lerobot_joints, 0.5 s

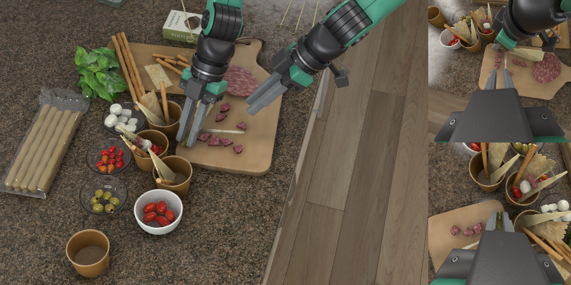R joints -43 17 40 -24 -36 41, 328 27 942, 45 10 -89, 31 -95 5, 13. L joints -3 -28 104 29 -48 -50, 223 102 1027, 47 -38 -79, -62 -78 0, 14. Torso joints 598. Base. Camera 847 723 1945, -42 -49 -76, -77 64 1
{"right_j1.pos": -42.9, "right_j2.pos": 16.8, "right_j3.pos": 40.4, "right_j4.pos": -23.8, "right_j5.pos": -35.6, "right_j6.pos": 41.2, "right_grip.pos": 17, "left_j1.pos": -2.7, "left_j2.pos": -27.6, "left_j3.pos": 103.5, "left_j4.pos": 28.9, "left_j5.pos": -48.1, "left_j6.pos": -50.1, "left_grip.pos": 17, "t1.pos": 598.2, "forward.pos": 0.0, "left.pos": 0.0, "turn_left.pos": 0.0}

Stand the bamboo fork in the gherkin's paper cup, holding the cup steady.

{"right_j1.pos": -42.5, "right_j2.pos": 9.0, "right_j3.pos": 60.7, "right_j4.pos": -18.8, "right_j5.pos": -45.3, "right_j6.pos": 34.6, "right_grip.pos": 14, "left_j1.pos": -8.8, "left_j2.pos": -23.1, "left_j3.pos": 93.9, "left_j4.pos": 30.8, "left_j5.pos": -41.3, "left_j6.pos": -50.5, "left_grip.pos": 17, "t1.pos": 598.1, "forward.pos": 0.0, "left.pos": 0.2, "turn_left.pos": 0.0}
